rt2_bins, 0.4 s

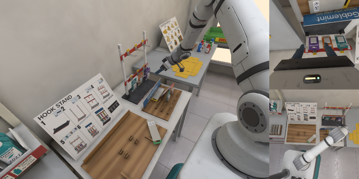R 598 -373 907, 66 10 -74, -15 99 0, 70. Base. Camera 155 319 1415, 56 -53 -64, -73 -68 -8

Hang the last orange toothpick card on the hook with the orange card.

0 55 125 128 127 129 131 93 128 128 128
